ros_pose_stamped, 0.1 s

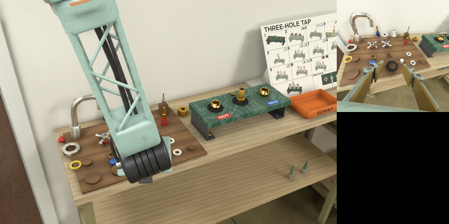R 831 102 59, 25 69 -68, 94 -34 1, 70. Camera 588 -576 720, 35 74 -57, 91 -42 1
pose: {position: {x: 0.8311, y: 0.1021, z: 0.0592}, orientation: {x: -0.750, y: -0.528, z: -0.327, w: 0.226}}
gripper: {position: 0.0701}

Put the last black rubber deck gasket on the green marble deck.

pose: {position: {x: 0.8320, y: 0.1041, z: 0.0572}, orientation: {x: -0.750, y: -0.528, z: -0.327, w: 0.226}}
